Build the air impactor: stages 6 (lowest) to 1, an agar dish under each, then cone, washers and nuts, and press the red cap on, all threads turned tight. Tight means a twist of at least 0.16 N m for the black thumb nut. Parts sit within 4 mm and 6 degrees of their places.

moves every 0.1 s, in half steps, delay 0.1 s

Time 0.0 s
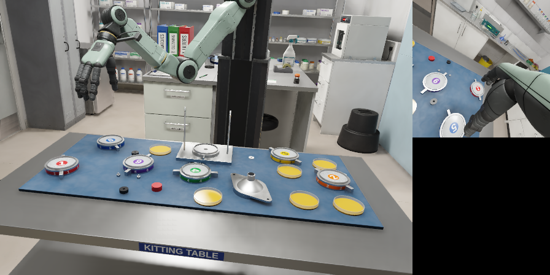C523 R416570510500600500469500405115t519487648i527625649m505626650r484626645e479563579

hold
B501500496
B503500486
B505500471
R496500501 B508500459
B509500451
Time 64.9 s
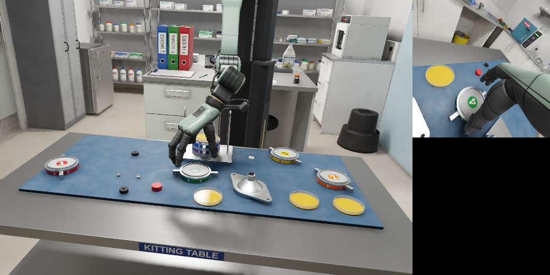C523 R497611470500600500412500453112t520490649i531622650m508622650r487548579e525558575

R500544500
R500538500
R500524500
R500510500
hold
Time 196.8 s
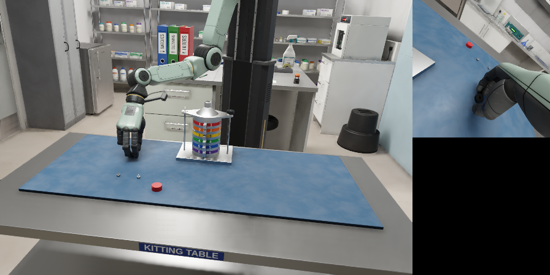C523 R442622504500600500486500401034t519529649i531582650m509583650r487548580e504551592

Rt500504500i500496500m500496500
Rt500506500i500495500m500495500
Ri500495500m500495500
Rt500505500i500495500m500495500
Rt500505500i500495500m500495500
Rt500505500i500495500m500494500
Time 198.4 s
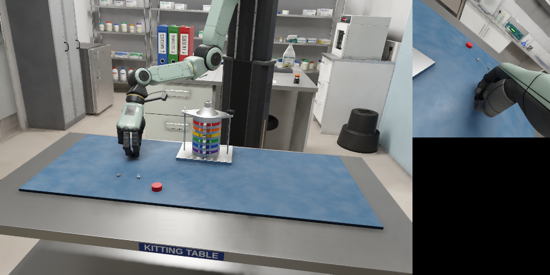C523 R442621504500600500486500401017t519538648i531573650m508575650r487549573e504551592

R500478500
R502460500r500501497
R509440502
R522426505
R539420507r500502498
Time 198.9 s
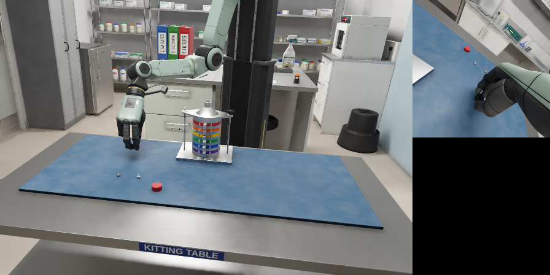C523 R443613504500600500486500401017t519538648i531573650m508574650r487550569e505551593

R551420508502498500500
R563424511
R569428511
R571430513
R571432513500498498500
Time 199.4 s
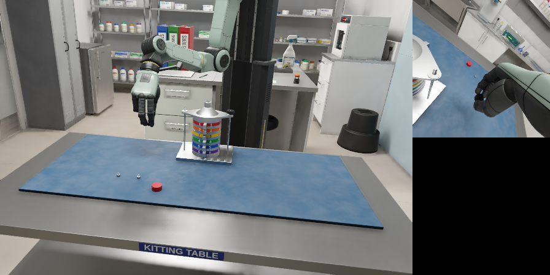C523 R457591507499600500487500401017t519538648i531573650m508574650r487552567e513553599

R571432511
R571432511501498498500
R569432511
R563446511
R556470509
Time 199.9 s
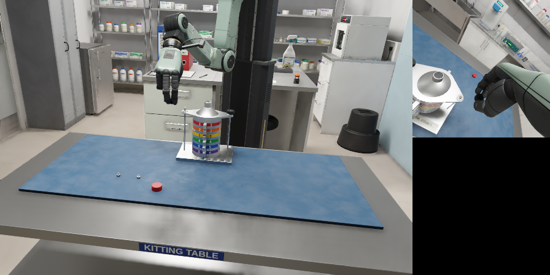C523 R476572510499600499488499401017t519538648i531573650m508574650r487552567e519555603

R540496504
R519518503
R506522500
R500512500
R500504500
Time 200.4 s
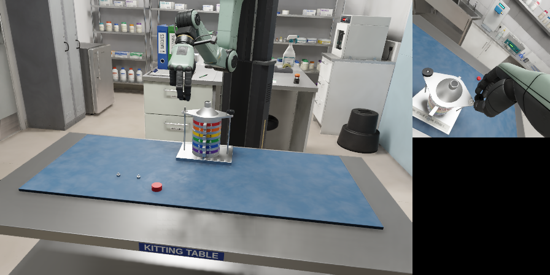C523 R485571512500600500488500401017t519538648i531573650m508574650r487552567e523555607

hold
hold
R500510500
R500522498
R500524500
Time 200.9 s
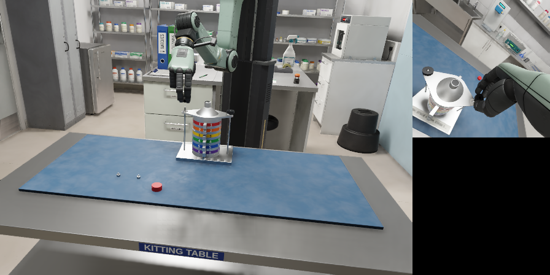C523 R485573511500600500488500401017t519538648i531573650m508574650r487552567e523555607

R502520500t502512497
R502516500
R500512500
R498512500
R500512500
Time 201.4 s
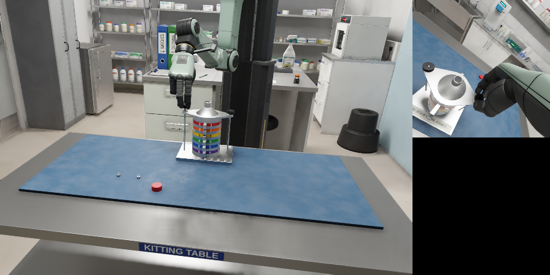C523 R485578511500600500488500401017t520538649i531573650m508574650r487552567e524555609

R500508500
hold
hold
R499502496t501506499i499496499m500497499
R499500494t500499500i500499500m500499500
R499500490i500501500m500501500
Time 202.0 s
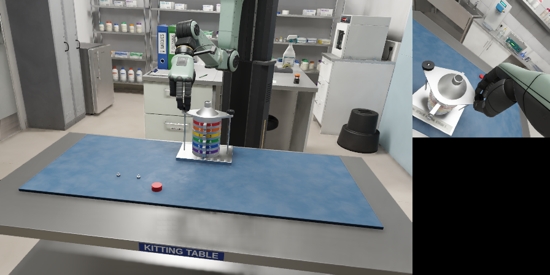C523 R485579511500600500488500401017t520537649i531573650m508574650r487552567e524555610

R499500488i500502500
R497500488t500502499m500502500
R497498488t501503499i500502500m500502500
R497498486t500501499i500505500m500506500r500500501
R498500484t500498499i500509500m500508500r500498505
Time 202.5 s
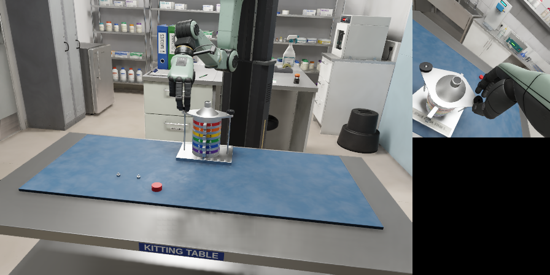C523 R485579509500600500488500401026t520530649i531575650m508575650r487552567e523555608

R513500476t500496498i500512500m500511500r500498506
R525500469t500497498i500510500m500509500r500499506
R516500459r500499507
R499498455t500504499r500499506
R475498465r500498505
